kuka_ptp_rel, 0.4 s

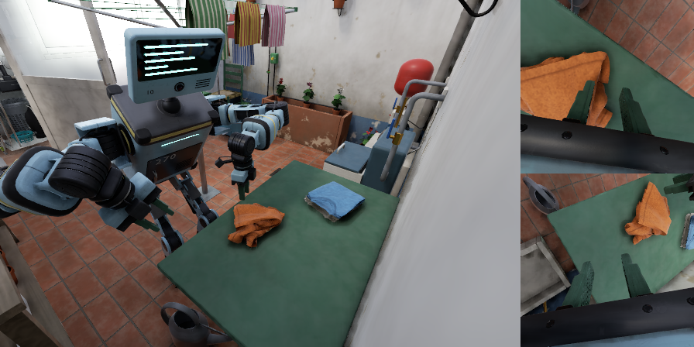R joints 135 53 -76 82 -61 96 -143, 563 -276 1003, 0 50 -87, 0 87 50, 38. L joints 136 22 -95 101 -81 89 -75, 494 61 859, 2 3 -100, -45 89 2, 35. Torso joints 280. Base. Camera 1011 -416 1409, -57 62 -55, 72 69 3

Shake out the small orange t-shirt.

L: PTP_REL {A1 -0.60, A2 1.80, A3 0.27, A4 0.71, A5 0.13, A6 -1.10, A7 1.40}
